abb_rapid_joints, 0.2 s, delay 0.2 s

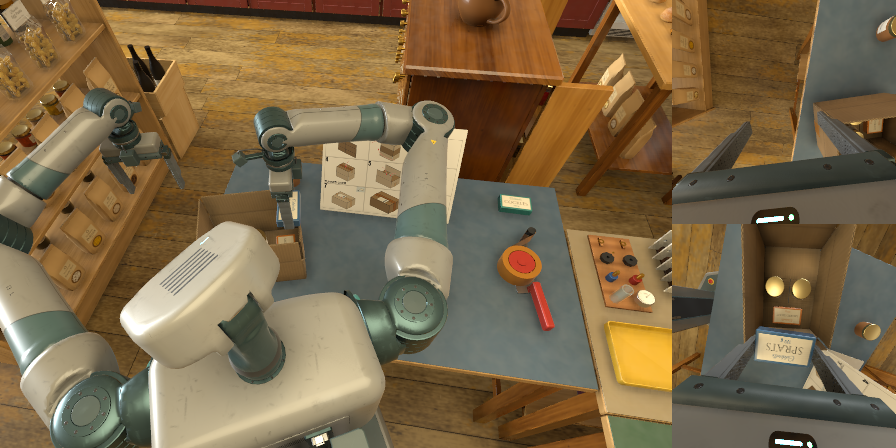R joints 93 33 -78 121 99 -100 14, 490 -120 245, -1 0 -100, 96 -27 0, 99. L joints 92 32 -80 84 90 -101 -140, 686 205 237, 0 0 -100, -20 -98 0, 122. Torso joints 751. Base. Camera -113 -59 1029, 54 -17 -82, -32 -95 -2
T_ROB_R: MoveAbsJ [92.7,33.4,-78.1,121.0,99.0,-100.5,14.3], vmax, fine, tool0;
T_ROB_R: g_MoveTo 99.3;
T_ROB_L: MoveAbsJ [92.1,32.5,-80.4,83.7,90.4,-100.7,-140.3], vmax, fine, tool0;
T_ROB_L: g_MoveTo 122.3;
Set_torso [751.1];
Set_base [0.0,0.0,0.0];

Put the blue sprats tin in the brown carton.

T_ROB_R: MoveAbsJ [92.4,28.3,-78.5,117.2,97.4,-100.3,11.5], vmax, fine, tool0;
T_ROB_R: g_MoveTo 86.4;
T_ROB_L: MoveAbsJ [92.1,32.5,-80.4,83.9,90.5,-100.7,-140.2], vmax, fine, tool0;
